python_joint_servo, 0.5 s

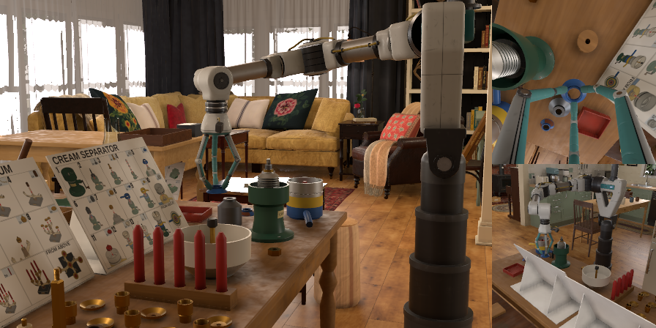R joints 83 31 -94 74 -95 80 -130, 603 -111 135, 1 0 -100, 99 -10 1, 30, tips 0 -21 199, 19 11 199, -18 11 199. Torso joints 411. Base. Camera 63 1535 457, 26 -95 -15, -96 -26 -1
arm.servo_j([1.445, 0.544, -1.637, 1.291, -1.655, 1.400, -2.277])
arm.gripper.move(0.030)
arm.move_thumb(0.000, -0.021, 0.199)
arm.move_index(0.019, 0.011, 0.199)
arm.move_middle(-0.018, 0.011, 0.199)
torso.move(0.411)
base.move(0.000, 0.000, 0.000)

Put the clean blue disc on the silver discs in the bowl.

arm.servo_j([1.588, 0.674, -1.589, 1.663, -1.571, 1.557, -2.048])
arm.gripper.move(0.015)
arm.move_thumb(0.000, -0.011, 0.196)
arm.move_index(0.003, 0.003, 0.194)
arm.move_middle(-0.004, 0.002, 0.194)
